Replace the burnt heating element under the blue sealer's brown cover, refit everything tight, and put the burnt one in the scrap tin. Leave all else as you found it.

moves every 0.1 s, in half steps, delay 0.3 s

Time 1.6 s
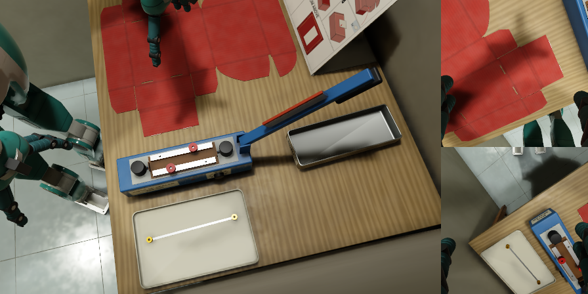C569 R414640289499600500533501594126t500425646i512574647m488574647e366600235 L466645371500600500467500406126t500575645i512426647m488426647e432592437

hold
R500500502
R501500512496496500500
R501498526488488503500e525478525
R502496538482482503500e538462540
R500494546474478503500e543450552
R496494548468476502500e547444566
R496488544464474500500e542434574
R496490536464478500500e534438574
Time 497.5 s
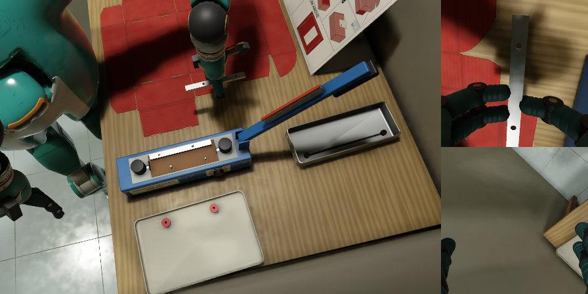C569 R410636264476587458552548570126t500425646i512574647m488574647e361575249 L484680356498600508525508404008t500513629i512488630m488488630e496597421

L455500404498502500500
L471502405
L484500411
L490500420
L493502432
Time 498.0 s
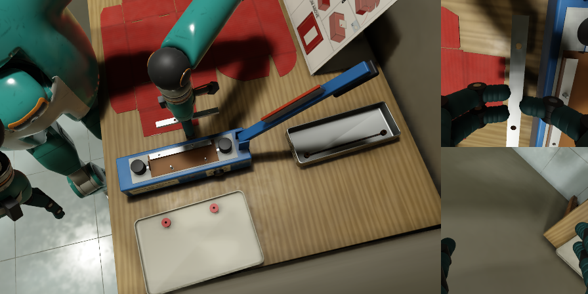C569 R410636264476587458552548570126t500425646i512574647m488574647e361575249 L470680331498600507524508403008t500513629i512488630m488488630e505623394

L493506444
L496512462
L499518480
L500514492
L500506498
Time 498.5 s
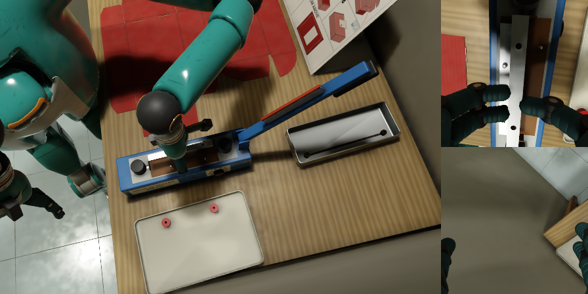C569 R410636264476587458552548570126t500425646i512574647m488574647e361575249 L468681315498600507524508403008t500513629i512488630m488488630e504629378

hold
hold
L503504490498500498500
L507506482494500498500
L505506486
L502504494
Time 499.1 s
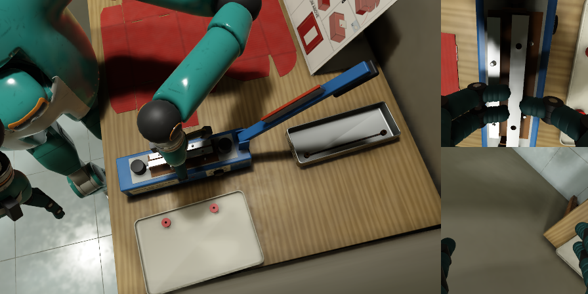C569 R410636264476587458552548570126t500425646i512574647m488574647e361575249 L468684313498600507524507403008t500513629i512488630m488488630e503631375

hold
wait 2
L500502500
L500504500
L500506500
L500506500
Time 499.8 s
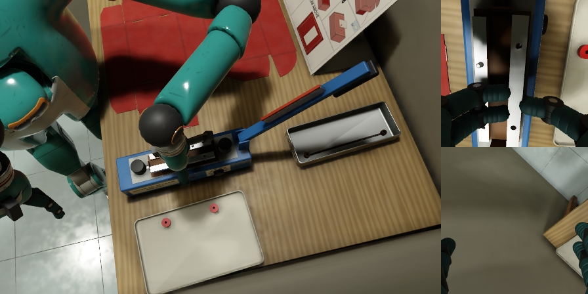C569 R410636264476587458552548570126t500425646i512574647m488574647e361575249 L469685310499600504524505403008t500513629i512488630m488488630e503632375

L500508500
L500510500
L500510500
L500510500
L500510500
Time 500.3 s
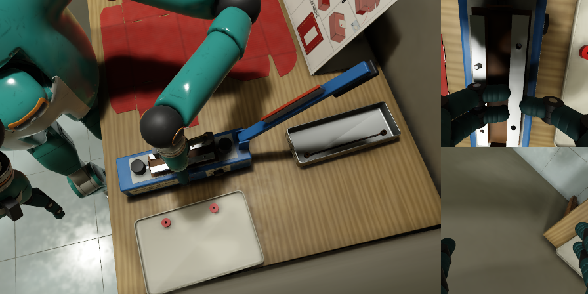C569 R410636264476587458552548570126t500425646i512574647m488574647e361575249 L469687310499600505524505403008t500513629i512488630m488488630e503632375

L500506500
hold
hold
L500502500t500495497i500505497m500504498
Lt500499499i500501499m500501499
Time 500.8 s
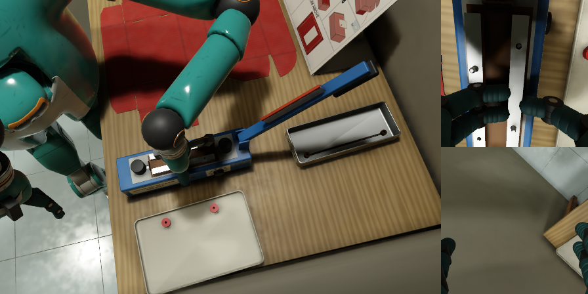C569 R410636264476587458552548570126t500425646i512574647m488574647e361575249 L469689310499600505524505403008t500513629i512488630m488488630e502634375

Lt500501500i500499500m500499500
Lt500502500i500498500m500498500
Lt500503500i500497500m500497500
Li500497500m500497500
Lt500501500
Li500497501m500497501
hold
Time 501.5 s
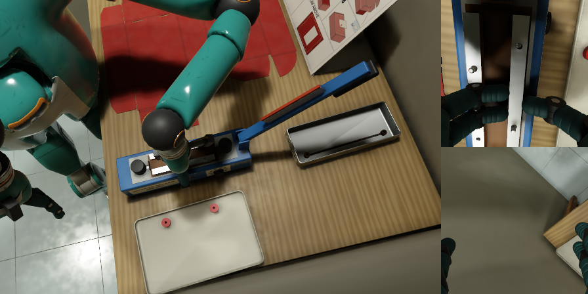C569 R410636264476587458552548570126t500425646i512574647m488574647e361575249 L469689310499600505524505403012t500516629i512487630m488487630e502634375

hold
L500484500i500498501
L498468498
L493454482
L488450467
L484464451e495482442
L481484443e493476436
